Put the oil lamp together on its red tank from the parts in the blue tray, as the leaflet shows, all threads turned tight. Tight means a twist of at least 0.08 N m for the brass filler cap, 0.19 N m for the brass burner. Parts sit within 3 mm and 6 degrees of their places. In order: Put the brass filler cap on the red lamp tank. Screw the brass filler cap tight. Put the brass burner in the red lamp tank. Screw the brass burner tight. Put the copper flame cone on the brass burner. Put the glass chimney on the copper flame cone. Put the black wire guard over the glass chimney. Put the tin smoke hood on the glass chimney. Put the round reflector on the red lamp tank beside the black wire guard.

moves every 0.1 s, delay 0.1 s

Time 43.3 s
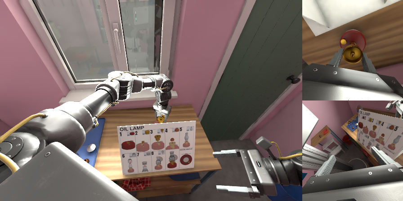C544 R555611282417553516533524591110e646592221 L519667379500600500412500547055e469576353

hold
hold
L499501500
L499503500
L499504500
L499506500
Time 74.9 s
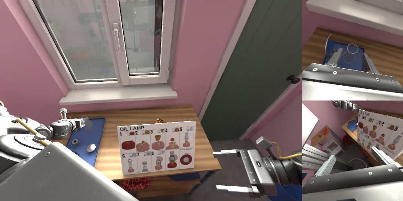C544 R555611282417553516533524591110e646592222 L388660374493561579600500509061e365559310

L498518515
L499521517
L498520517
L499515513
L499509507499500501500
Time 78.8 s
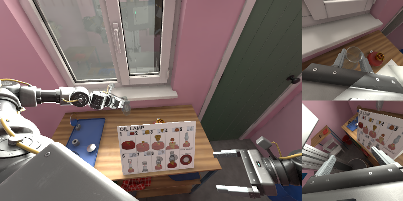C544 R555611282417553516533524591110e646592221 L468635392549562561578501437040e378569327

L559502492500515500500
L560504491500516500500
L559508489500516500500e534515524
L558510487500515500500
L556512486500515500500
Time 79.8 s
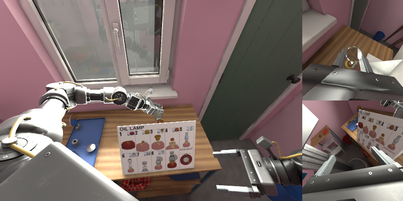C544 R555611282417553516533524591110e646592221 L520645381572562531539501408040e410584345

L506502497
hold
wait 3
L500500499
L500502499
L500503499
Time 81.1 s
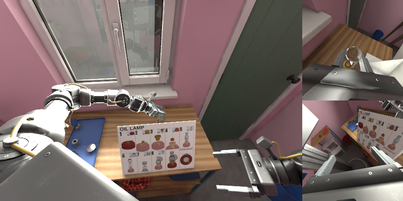C544 R555611282417553516533524591110e646592221 L522648380573562530538500408040e412586345

L500506500
L500506500
L500505499
L500505499
hold
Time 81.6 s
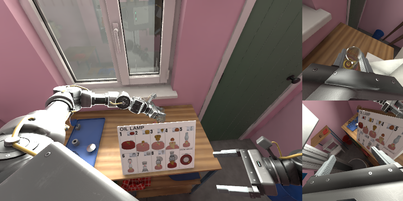C544 R555611282417553516533524591110e646592221 L522651380572562530538500408040e413588345

L500501500
hold
hold
L500500500500500500518
hold
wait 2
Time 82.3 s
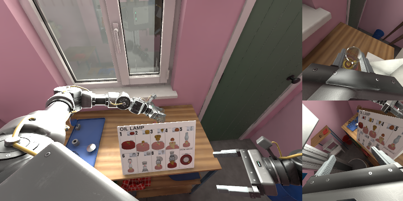C544 R555611282417553516533524591110e646592222 L522652380572562530538500408050e413589345

hold
hold
L497498499
L494495497
L487489495
L478484492
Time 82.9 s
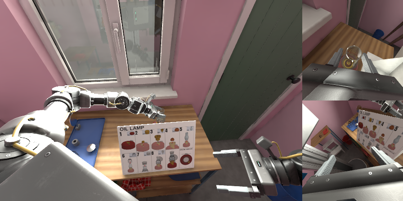C544 R555611282417553516533524591110e646592221 L519650379572562530538500408058e410587344

L469485493500499500500
L462491496499497500500
L455499499499495501512
L447506501499494501500e464484481
L443511501499493502500
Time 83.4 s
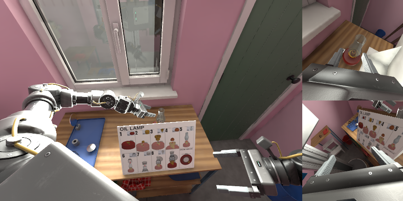C544 R555611282417553516533524591110e646592221 L498647377570563534544500410070e393580337

L441512501499492502500
L441512497499492502500
L440511495499492501500
L441511493499492501500
L441512490499492502500
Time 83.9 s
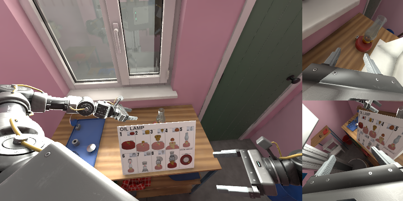C544 R555611282417553516533524591110e646592221 L471652376563566542555500417070e380574327

L443512488499492502500
L443513485498492502500
L445512483498492501500
L445512479499492501500
L446512477499492502500
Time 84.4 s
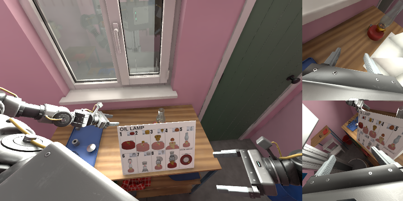C544 R555611282417553516533524591110e646592221 L441658369555568548567499425070e368564315

L447512474499492502500
L449512472499492501500
L450512470498492501500
L452512468498492502500
L453512466499492502500
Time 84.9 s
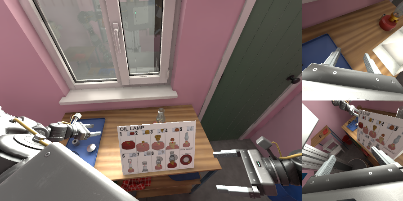C544 R555611282417553516533524591110e646592221 L414664355545571553577499436070e364556308

L454512462499492501500
L456512461498492501500
L458512459498492501500
L461512459498492501500
L465510461499493501500
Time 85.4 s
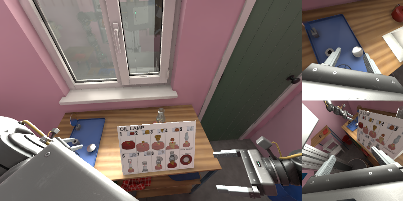C544 R555611282417553516533524591110e646592221 L391670335536574557585499447070e363558307

L471508467499494501500
L479506474499495501500
L487505483
L493503491500498500500
hold
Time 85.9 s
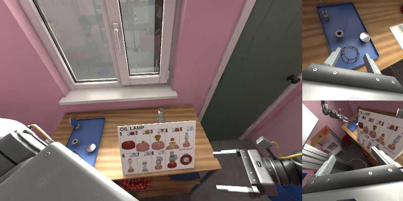C544 R555611282417553516533524591110e646592222 L379674321530575558589500454070e363566305

L500500499
hold
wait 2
L501503502
L502507504
L504513508500500501500
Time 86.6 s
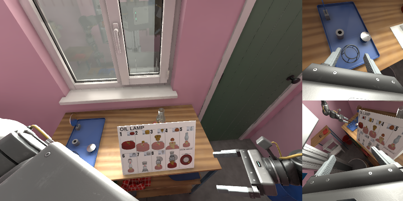C544 R555611282417553516533524591110e646592222 L379675321530575559589499455070e363568305

L504516510
L504514509
L503509506
L502505502
L501502500
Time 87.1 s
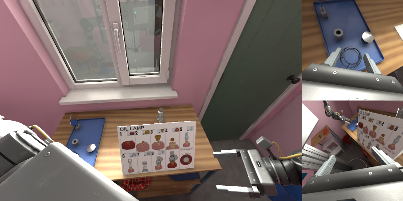C544 R555611282417553516533524591110e646592221 L381681325529575559589500455070e365572306

hold
L500499500500500500460
L500500500500500500460
L500500500500500500460
L500500500500500500460
L500499500500500500460
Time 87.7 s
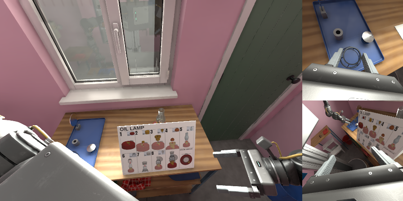C544 R555611282417553516533524591110e646592221 L381681325529575559589500455052e365573306

L500500500500500500490
L500500500500500500490
L500500500500500500490
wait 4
L500496499
L500491499
L501484500
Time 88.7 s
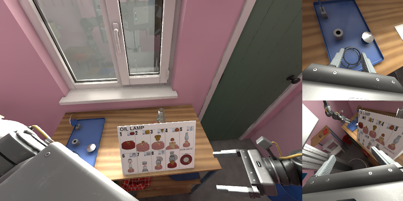C544 R555611282417553516533524591110e646592221 L381680325529576559589500455051e365572306

L504478503
L512476508500501500500
L520477515500503500500
L531478523500505499500
L539479527500506499500
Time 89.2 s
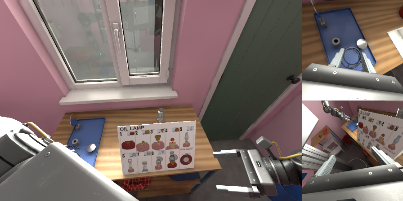C544 R555611282417553516533524591110e646592222 L389668331531575558588500452051e363557306

L544479529500506500500
L546478529500506500500
L546477527499506500500
L546477526499506500500
L547477525500506500500
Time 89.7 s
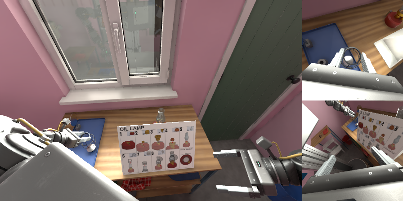C544 R555611282417553516533524591110e646592221 L410658344536576554583500444051e363548306

L548478525500507499500
L548478524500506499500
L548478522500506500500
L549477520500506500500
L549478519500506500500
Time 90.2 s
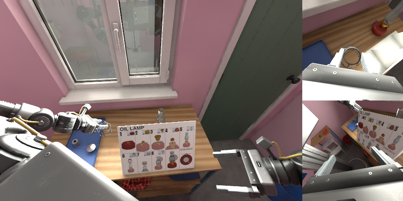C544 R555611282417553516533524591110e646592221 L435647356542575550576500435051e364547307

L550478519500506500500
L550478518499506500500
L552477517499506500500
L551478515500506500500
L552478514500506500500e530531534
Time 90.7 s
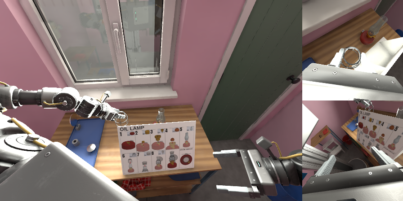C544 R555611282417553516533524591110e646592221 L461635366548575545569500428051e369560316

L552479512500506501500e537526538
L553478512500506501500
L553478510500506501500
L553478509500506500500
L552479508500506500500
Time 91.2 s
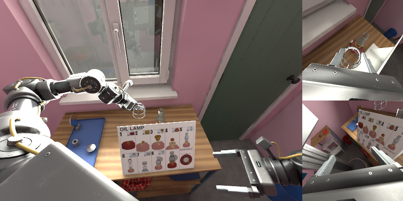C544 R555611282417553516533524591110e646592221 L488624372552576540561500421051e388573335

L549483507500505500500
L547488507500505500500
L541499508
L535508509500502500500
L527515510
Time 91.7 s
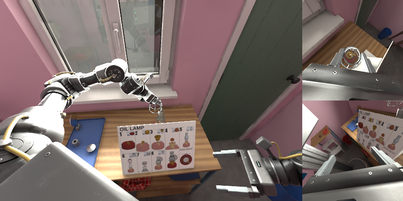C544 R555611282417553516533524591110e646592221 L512619376555576535554500416051e412577348

L519518510501501500500
L511515507
L506510504
hold
L501501500
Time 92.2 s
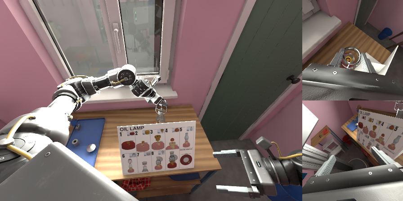C544 R555611282417553516533524591110e646592221 L520626380555576535553500415051e421582350

hold
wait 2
L500501500
L499503500
L499506500
L500509500
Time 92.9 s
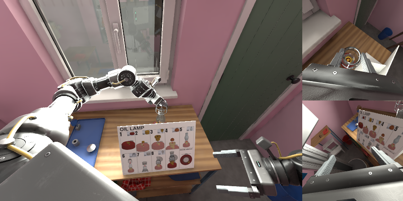C544 R555611282417553516533524591110e646592221 L520627380555576535553500415051e421583350

L500516500
L500524500
L500530500
L500533499
L499535499
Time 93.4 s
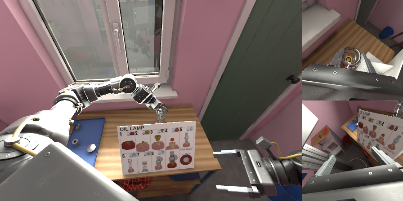C544 R555611282417553516533524591110e646592221 L520638380555576535553500415051e420588347

L499534499
L500532500
L500528500
L500520500
L500512499
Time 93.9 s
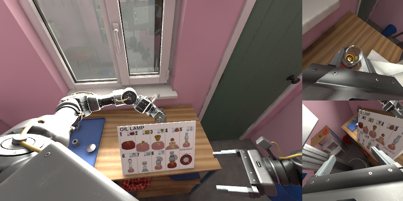C544 R555611282417553516533524591110e646592221 L520655380555576535553500415051e420597343

L500505499
hold
hold
L500500500500500500517
hold
hold
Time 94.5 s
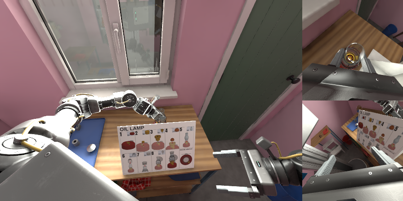C544 R555611282417553516533524591110e646592221 L520657380555576535553500415051e420599342

hold
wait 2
L500499500
L497496498
L493491496
L487484493
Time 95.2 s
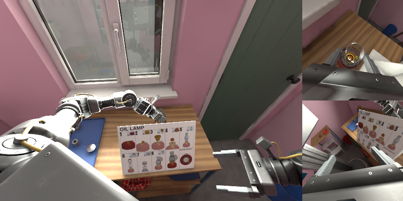C544 R555611282417553516533524591110e646592221 L520656380555576535553500415068e419599342

L480480491
L473485494
L465493499500500499500
L457503505
L450511508500499499504
